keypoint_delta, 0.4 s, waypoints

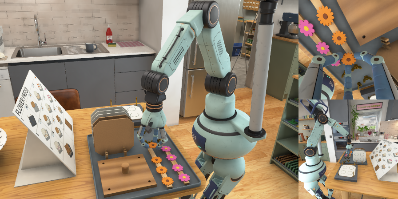R 28 545 812, 1 100 0, -73 1 69, 33, tips 0 -24 146, 22 13 146, -22 12 146. Base. Camera 1545, 1 40 91, 100 -2 0

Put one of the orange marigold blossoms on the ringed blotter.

R495393509488501511511501490t500509497i489493495m511494495 B500500500
